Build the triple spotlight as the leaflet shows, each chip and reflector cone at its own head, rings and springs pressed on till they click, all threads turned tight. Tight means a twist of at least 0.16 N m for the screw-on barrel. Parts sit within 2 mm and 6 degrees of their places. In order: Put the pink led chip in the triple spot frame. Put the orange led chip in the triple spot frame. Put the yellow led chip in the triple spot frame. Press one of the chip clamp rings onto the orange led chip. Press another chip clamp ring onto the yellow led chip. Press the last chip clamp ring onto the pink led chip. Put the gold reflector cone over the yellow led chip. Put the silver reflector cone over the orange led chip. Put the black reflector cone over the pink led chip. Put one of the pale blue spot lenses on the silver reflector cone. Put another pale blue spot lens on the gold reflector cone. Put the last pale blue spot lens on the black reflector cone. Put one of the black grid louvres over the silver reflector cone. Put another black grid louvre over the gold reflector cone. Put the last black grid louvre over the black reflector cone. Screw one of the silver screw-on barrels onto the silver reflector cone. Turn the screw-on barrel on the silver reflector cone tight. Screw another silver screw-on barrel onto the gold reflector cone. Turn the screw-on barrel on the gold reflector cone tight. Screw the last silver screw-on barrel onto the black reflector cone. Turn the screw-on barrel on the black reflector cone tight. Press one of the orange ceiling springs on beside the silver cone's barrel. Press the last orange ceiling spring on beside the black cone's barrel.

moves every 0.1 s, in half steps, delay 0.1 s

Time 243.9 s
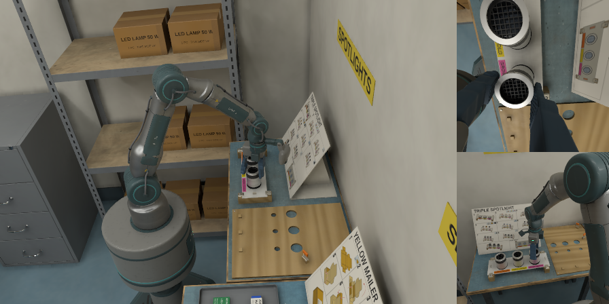C537 R505776571500600500593499464060e435651548

hold
R497498500502496501500
R502498504502474501500
R507498511500448500500
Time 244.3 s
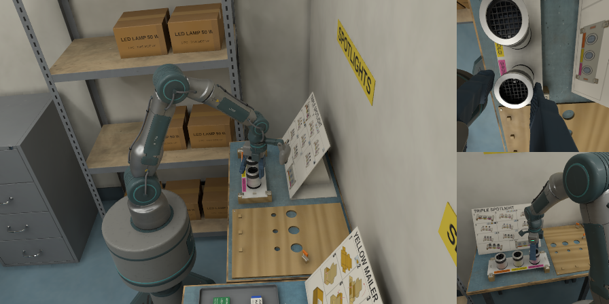C537 R505776571500600500593500464067e436651548

R505498522500418500500
R499498527500398500500
R492496529502388501500
R486496527503386500500
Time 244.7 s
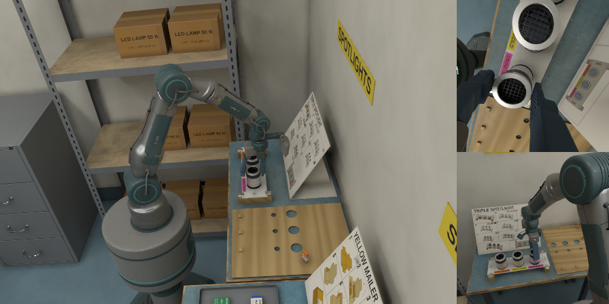C537 R506777575500600499599500517067e437652550

R480496525503386500500
R475498518503386500500
R470498515502386501500
R468498508502388501500
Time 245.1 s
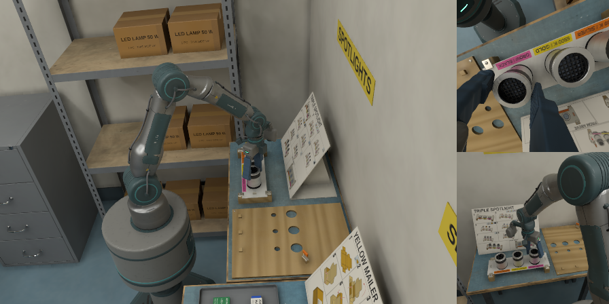C537 R502776580501600499554500584067e434651552

R468498502500388500500
R468496495502386501500
R468498489502386501500
R470498483502386501500
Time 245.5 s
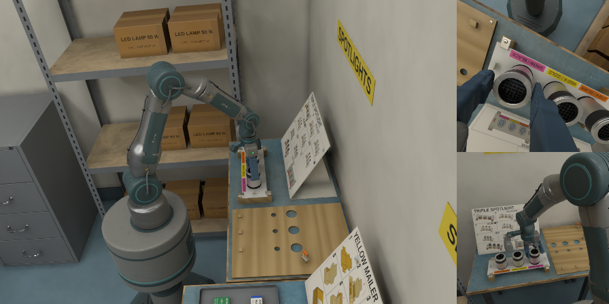C537 R496776581501600500475501597067e430650551

R473498479500386500500
R480498474500386500500
R485496470502386501500
R491496470500386503500
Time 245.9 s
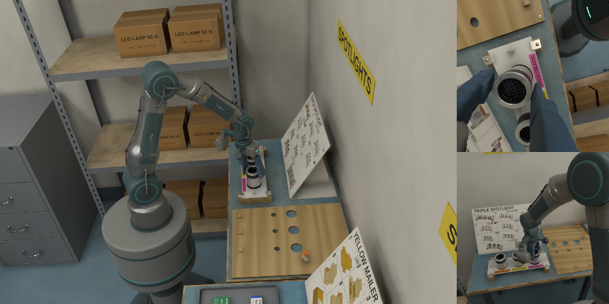C537 R491777578501600500412501548067e426648549

R495498468499386502500
R502498468500386500500
R509498469500386500500
R515496471500386500500
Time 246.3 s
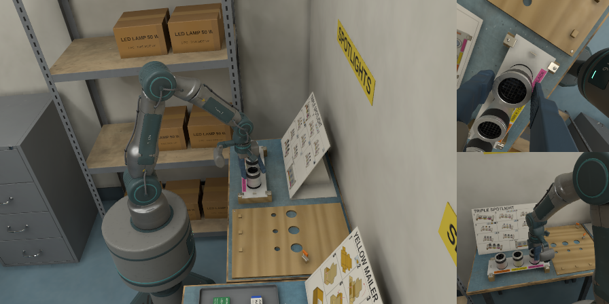C537 R490777571500600501405500468067e426647546

R520498475500386500500
R522498482500390500500
R522498492500408500500
R518498499501430498487
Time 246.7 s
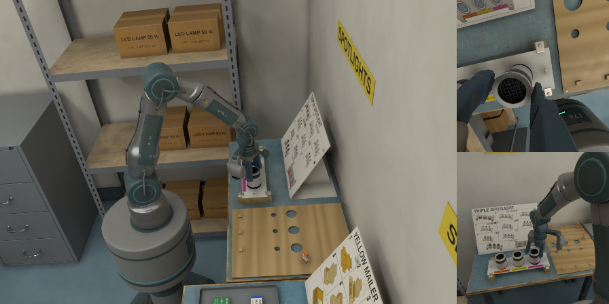C537 R494776566499600501459500409067e428648545

R510498500501460498500
hold
hold
R496498499498506499500
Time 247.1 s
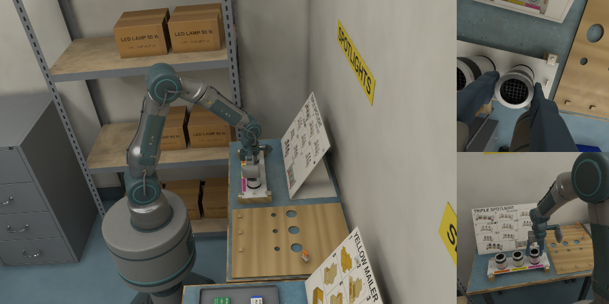C537 R497776566499600501491500400059e430648545

R493498499498526499500
R486498502498552499500
R478498505498580499500
R476498511500602500500
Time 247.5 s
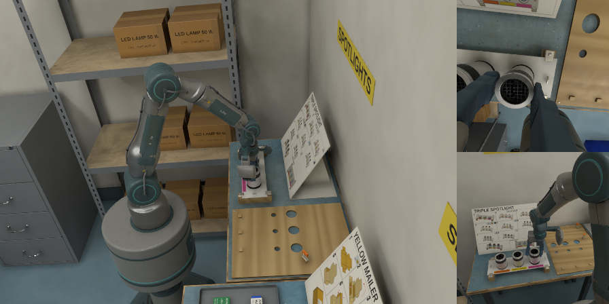C537 R496776567500600500473500404059e429648545

R476498517499612502500
R481498521500614503500
R484498523502614501500
R490498525502614501500
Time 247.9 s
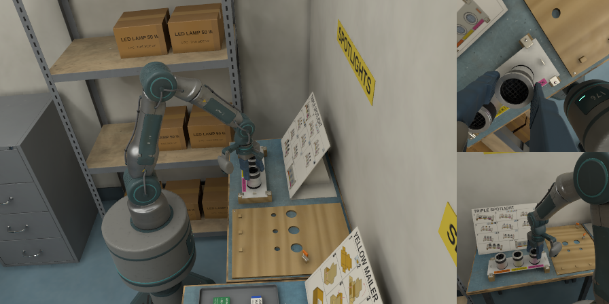C537 R492777570501600500413501450059e426647546

R496498527502614501500
R502498527502614501500
R507498526503614500500
R514498524501614498500
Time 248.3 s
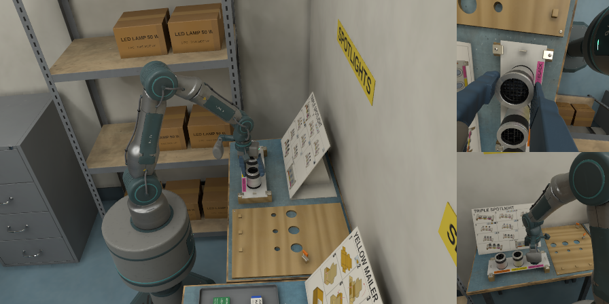C537 R491777576500600499405500530059e427648548

R518498519501614498500
R522498515501614498500
R525498510500612497500
R527498504500612497500
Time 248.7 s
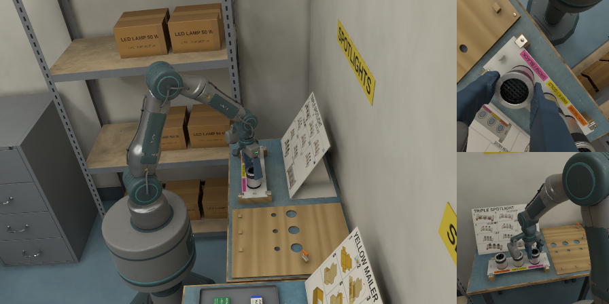C537 R495777580499600500457500591059e430649551

R527498498498614496500
R527498491497614497500
R524498486497614497500
R522498482497612497500
